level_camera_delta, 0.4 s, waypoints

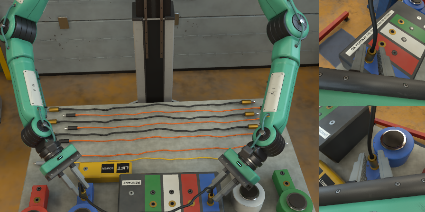R -230 1021 622, 62 52 -58, -68 -1 -73, 22. L 148 977 580, -71 53 -47, -54 1 84, 22. Base. Camera 1108, 0 73 68, 100 0 0

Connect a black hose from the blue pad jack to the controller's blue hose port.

R502484498500500500500 L497485498500500500500 B500500500
